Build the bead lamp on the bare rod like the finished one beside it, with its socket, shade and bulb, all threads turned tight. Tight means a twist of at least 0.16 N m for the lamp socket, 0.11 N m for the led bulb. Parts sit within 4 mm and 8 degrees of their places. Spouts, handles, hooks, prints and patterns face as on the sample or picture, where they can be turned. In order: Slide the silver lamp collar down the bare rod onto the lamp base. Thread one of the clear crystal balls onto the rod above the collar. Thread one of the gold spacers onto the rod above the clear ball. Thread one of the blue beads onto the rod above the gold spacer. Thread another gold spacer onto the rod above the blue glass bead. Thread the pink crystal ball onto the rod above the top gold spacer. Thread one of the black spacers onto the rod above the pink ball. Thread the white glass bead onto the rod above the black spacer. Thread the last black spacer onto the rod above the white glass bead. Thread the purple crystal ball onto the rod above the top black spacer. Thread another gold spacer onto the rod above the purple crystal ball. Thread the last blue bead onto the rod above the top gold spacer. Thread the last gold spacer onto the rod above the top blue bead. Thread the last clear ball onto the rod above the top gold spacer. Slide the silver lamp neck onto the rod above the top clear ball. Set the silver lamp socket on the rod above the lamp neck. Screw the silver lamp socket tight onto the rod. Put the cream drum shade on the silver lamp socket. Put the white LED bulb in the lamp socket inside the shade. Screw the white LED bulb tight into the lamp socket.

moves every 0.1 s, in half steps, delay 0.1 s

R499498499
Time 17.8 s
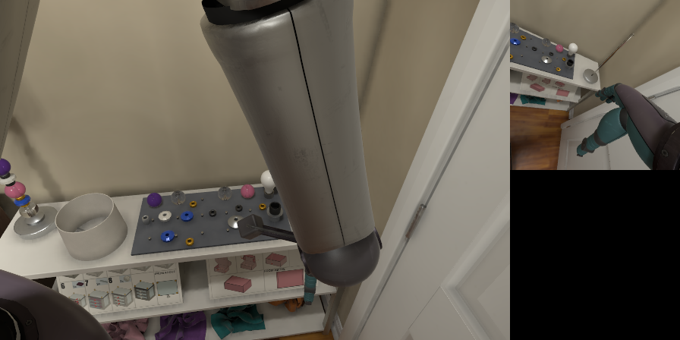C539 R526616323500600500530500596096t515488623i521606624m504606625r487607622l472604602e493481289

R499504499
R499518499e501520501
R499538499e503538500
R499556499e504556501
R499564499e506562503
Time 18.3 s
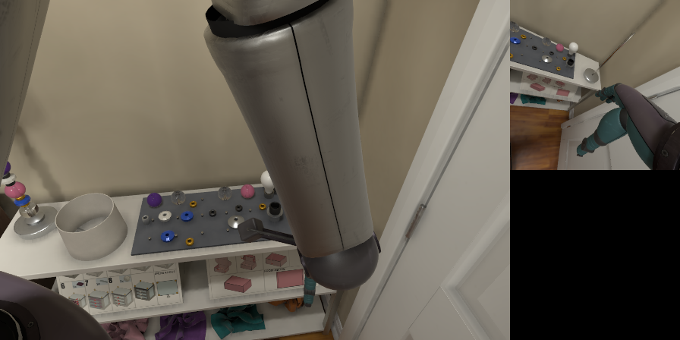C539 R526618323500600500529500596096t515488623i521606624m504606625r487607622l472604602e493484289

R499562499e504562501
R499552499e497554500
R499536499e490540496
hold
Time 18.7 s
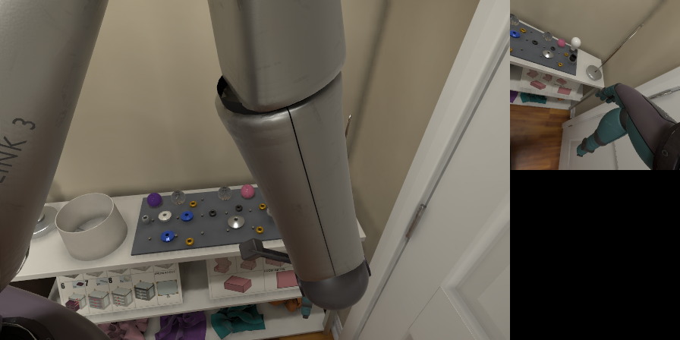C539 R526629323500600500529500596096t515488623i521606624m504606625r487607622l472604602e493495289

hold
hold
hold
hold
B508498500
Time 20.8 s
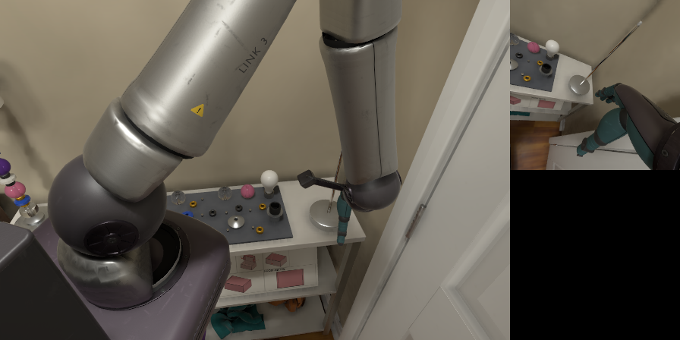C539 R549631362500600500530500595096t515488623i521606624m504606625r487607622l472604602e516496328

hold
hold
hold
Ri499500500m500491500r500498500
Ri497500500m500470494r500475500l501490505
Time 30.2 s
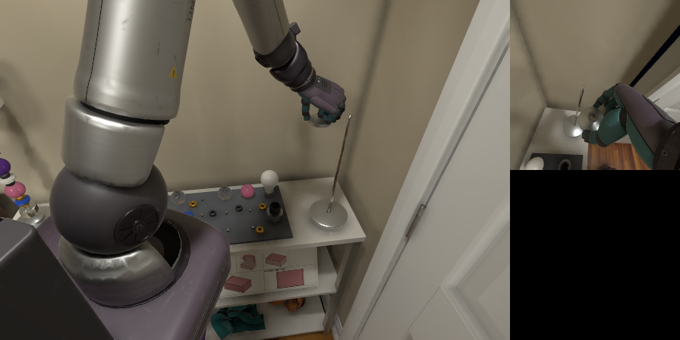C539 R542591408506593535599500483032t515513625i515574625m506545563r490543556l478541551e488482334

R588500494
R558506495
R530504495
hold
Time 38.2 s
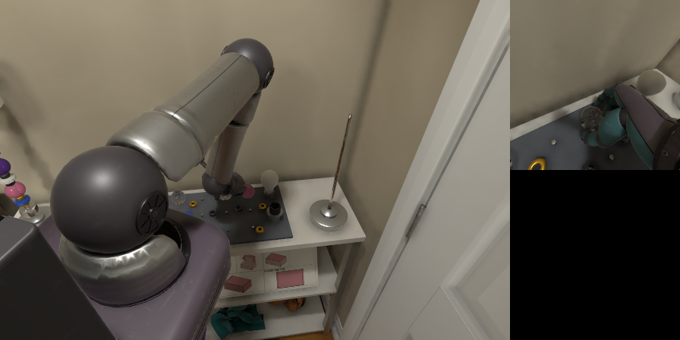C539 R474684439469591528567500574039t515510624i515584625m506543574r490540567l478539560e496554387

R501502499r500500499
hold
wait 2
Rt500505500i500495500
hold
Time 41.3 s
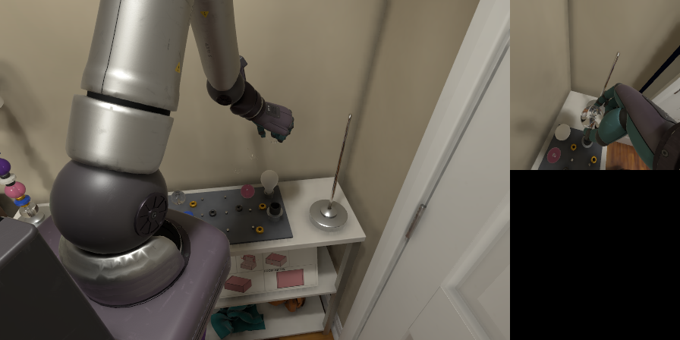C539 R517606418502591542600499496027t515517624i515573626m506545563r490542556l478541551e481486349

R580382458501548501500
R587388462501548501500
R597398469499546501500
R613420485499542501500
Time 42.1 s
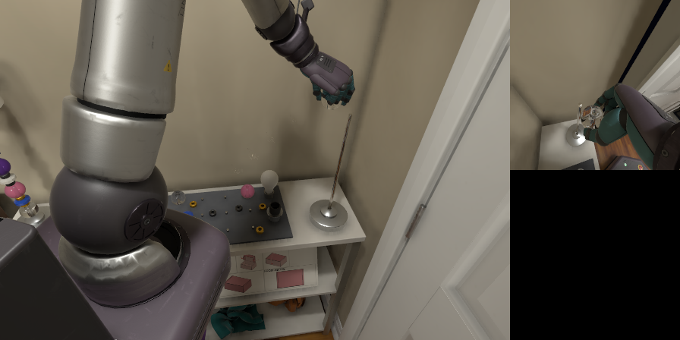C539 R548582413518591538590500456027t515518624i515573626m506545563r490542556l478541551e483482339

R572518526
R541512512
hold
R506500500
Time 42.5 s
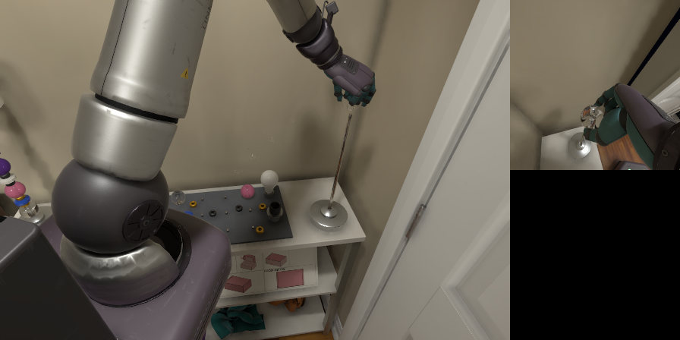C539 R560585418519591537589500454027t515518624i515573626m506545563r490542556l478541551e491487345

hold
hold
hold
R500512500
R500526500
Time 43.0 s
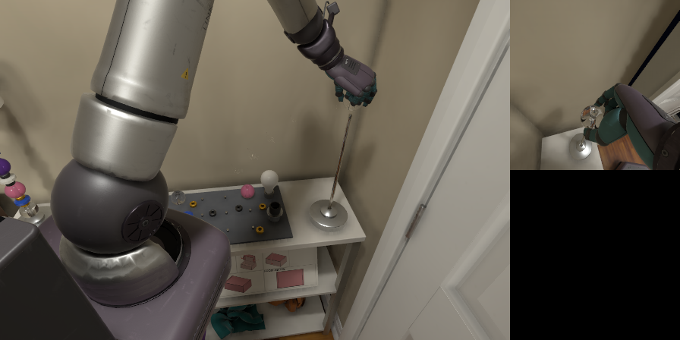C539 R560586418519591537589500454027t515518624i515573626m506545563r490542556l478541551e491488346

R501540499
R500550497
R497572497
R496596496
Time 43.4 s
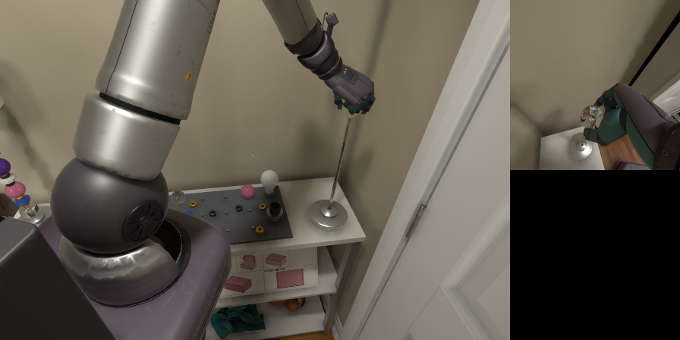C539 R561592418519591537589500454027t515518624i515573626m506545563r490542556l478541551e492490348

R496620496
R496636496
R497644494
R499648496
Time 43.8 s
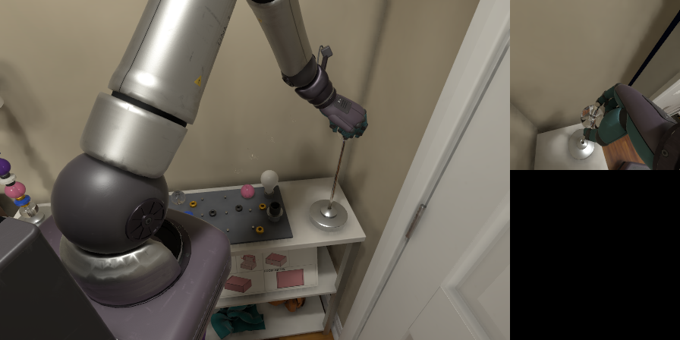C539 R560611418519591537589500454026t515518624i515574626m506545563r490542556l478541551e495497357

R497648497
R497648497
R497648497
R499648496
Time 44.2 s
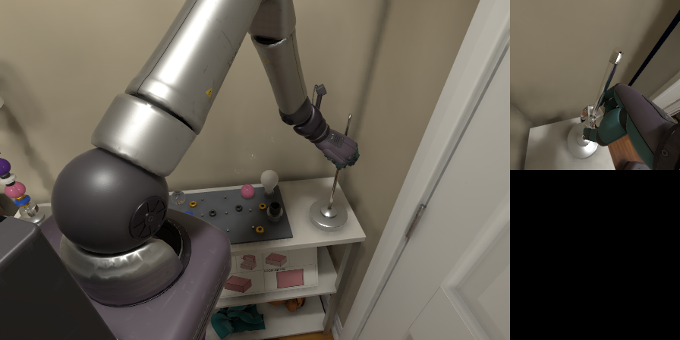C539 R560635418519591537589500454026t515518624i515574626m506545563r490542556l478541551e499512369

R499648496
R499646496
R499638499
R499622499
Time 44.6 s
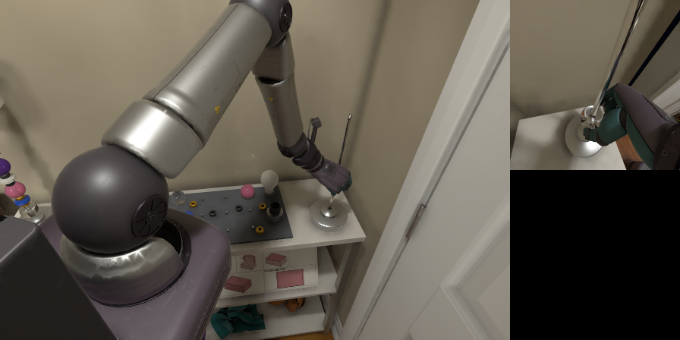C539 R560659418519591537589500454026t515518624i515574626m506545563r490542556l478541551e502530379

R500594500
R500566500
R500536500
R501516499
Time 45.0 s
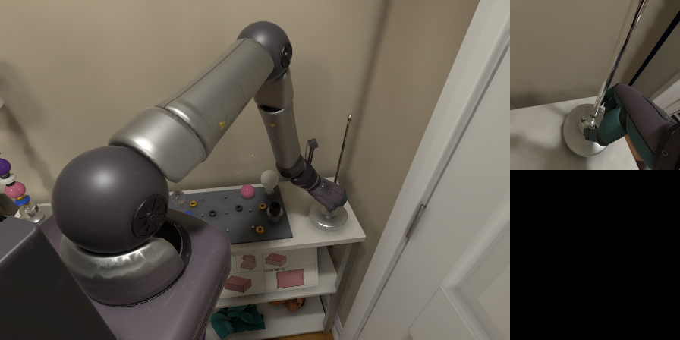C539 R560674418519591537589500454026t515518624i515574626m506545563r490542556l478541551e503546383

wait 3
Rt500508499i501492499
R499498496t499500500i500499500
R490494479t500498500i500502500e486490506
R476490459t500496500i500504500e480476506
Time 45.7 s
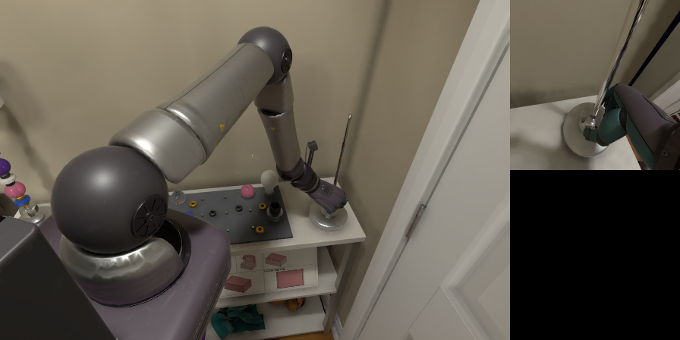C539 R561675418519591538589500454028t514517624i515574626m506545563r490542556l478541551e504548383

R451484438500508500500t500491500i500511500m500499503r500499502l500499501e473466507
R430478431500518500500t500493500i500509500m500500506r501497503l501498505e468458507
R415480444500530500500t500497500m500500506r500499506l500499504
R408484463500540500500i500501500m500500506r500500504l500499503
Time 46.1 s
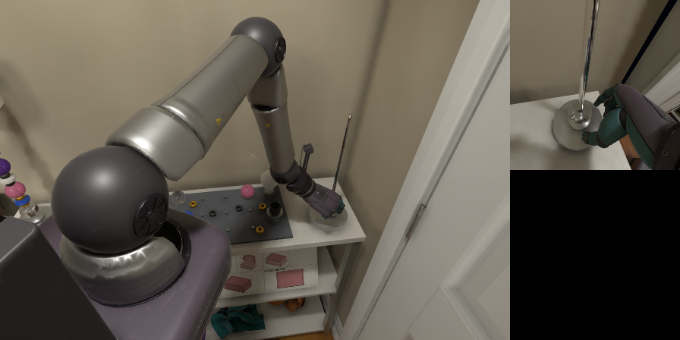C539 R553673409521591537586500450041t514509625i515584626m506544567r490540559l479540554e498542385

R406490481500544500500t501501500m500499505r500500503l500500502
R407492490500548500500m500500504r500500502
R408494491500548500500r500500502l501500502
R407494492499548501500m500500501r500500502
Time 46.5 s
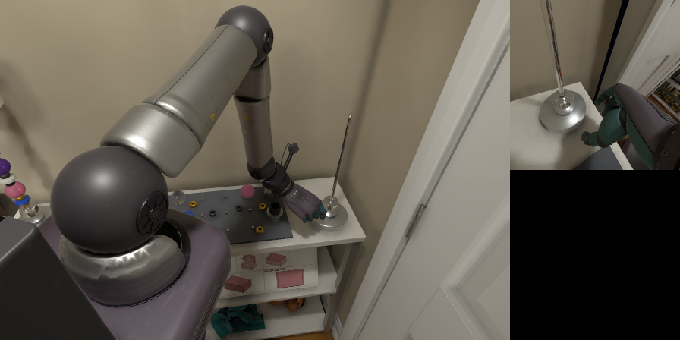C539 R539671405530590531572500431040t515509624i515585626m506544573r490540563l478540556e494541386

R408494494499548501500r500500502l500500502
R409494492499548501500r500500502l500500502
R411492494500548500500
R411494494500548500500
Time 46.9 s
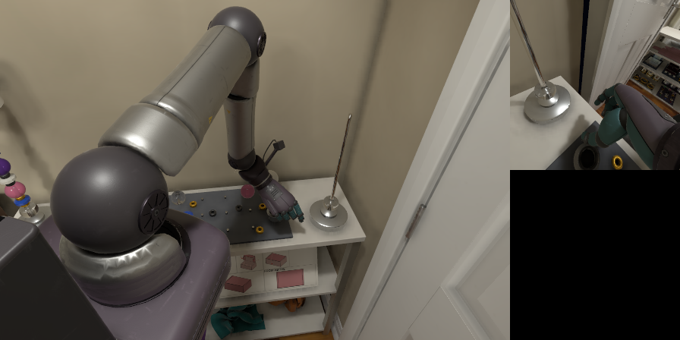C539 R525670404537591522551500414040t515509624i515585626m506543574r490540566l478539559e491542387

R411498497500548500500
R412506495500548500500
R421530495501542501500
R432552495501536501500
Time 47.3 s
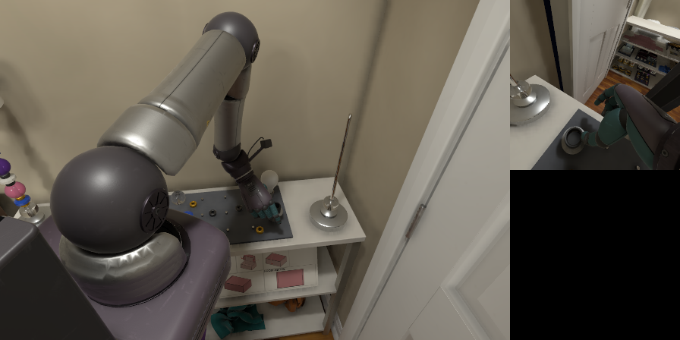C539 R512670403541590513530500405040t515509624i515585626m506543574r490540566l478539559e489544389

R455564495500524500500
R475558497500514500500
R491538497
hold
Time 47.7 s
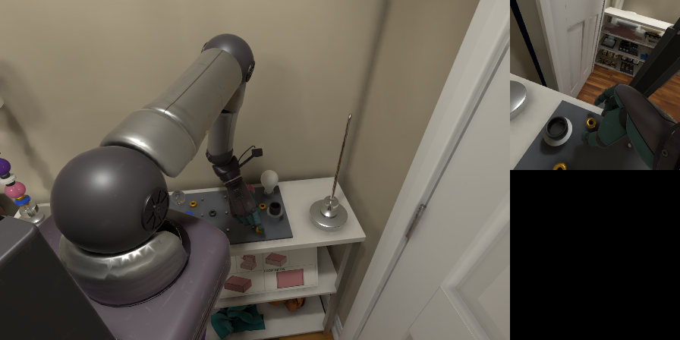C539 R503679403543590506514500401040t515509624i515585626m506543574r490540566l478539559e487556391

R501506499
hold
hold
hold
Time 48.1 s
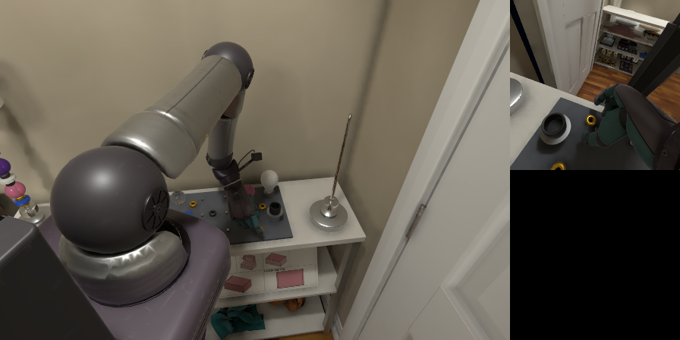C539 R503681403542590506513500401040t515509624i515585626m506543574r490540566l478539559e487557391

R501504496t500511500i501490500
R501508496
R503512494t500510500i500490500
R503516494t500503499i500496499
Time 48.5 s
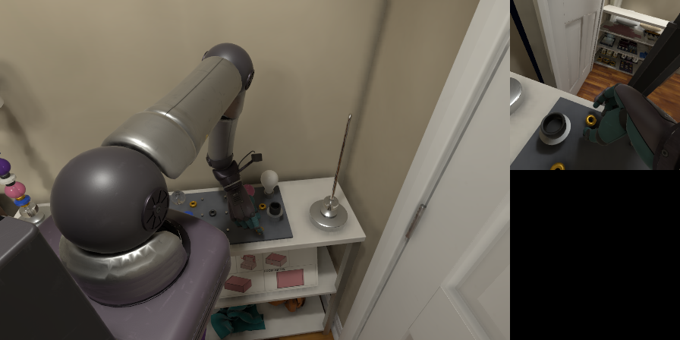C539 R503682402542590506513500401026t515519625i515576626m506543574r490540566l478539559e487557391

R503518494500500503500t500501500i500497500
R503518494t500501499i500494499
R501516496t501507499i501490498m500500498r500500498l501500498
R501516496500500500500t500502500i500498500m499500500r499500500l501500500
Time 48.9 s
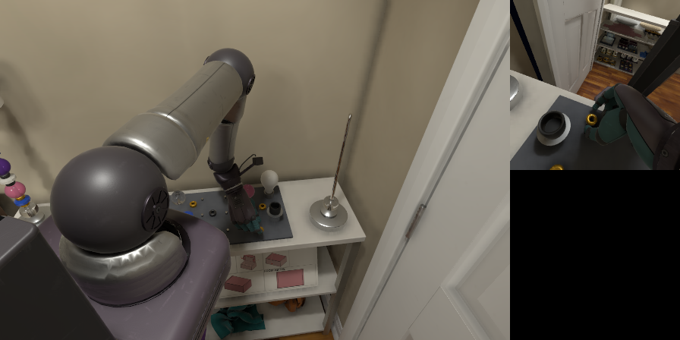C539 R503685402541591506513500401020t515522624i515569625m506543574r490540566l479539559e487560391

R500514497t499499501i499504501m500500501r500500501l500500501
R500512497t499497501i499506501r500500501
R500510497
R500508497
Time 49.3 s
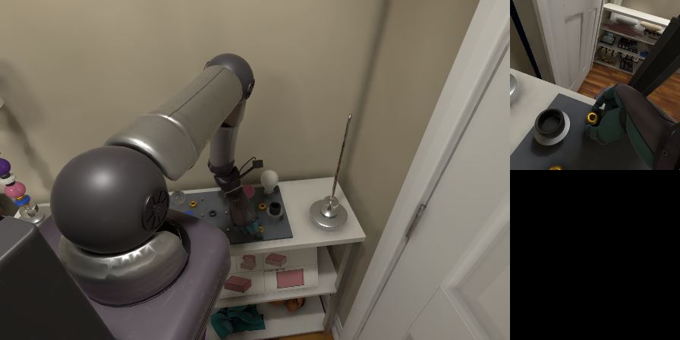C539 R503687402542591506513500401021t515522625i515572625m506543574r490540566l478539560e487562391

hold
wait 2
Rt500506500i500495500
R501504499500498500500
Ri500495500
